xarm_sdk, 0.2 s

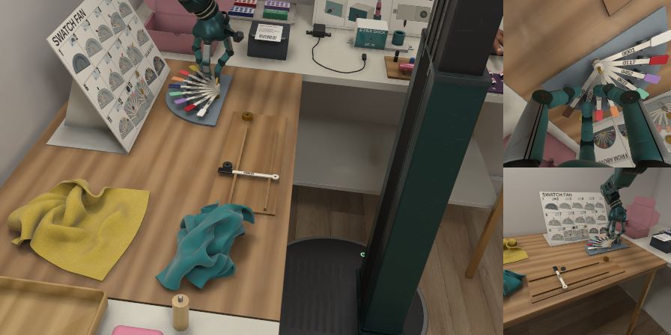R 435 -188 71, 0 0 -100, 88 47 0, 23, tips 0 -19 152, 17 10 152, -17 10 152. Base. Camera 196 1151 766, 6 -80 -60, -99 -13 7
arm.set_servo_cartesian([434.5, -188.5, 71.0, 179.8, 0.1, 118.0])
arm.set_gripper_position(131)
arm.move_thumb(0.0, -19.5, 152.2)
arm.move_index(17.3, 10.0, 152.4)
arm.move_middle(-17.0, 9.8, 152.3)
base.move(0.0, 0.0, 0.0)

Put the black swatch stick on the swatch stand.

arm.set_servo_cartesian([429.9, -163.9, 93.0, 179.8, 0.1, 123.0])
arm.set_gripper_position(130)
arm.move_thumb(0.0, -19.1, 152.1)
arm.move_index(15.9, 9.8, 152.2)
arm.move_middle(-16.7, 9.6, 152.2)
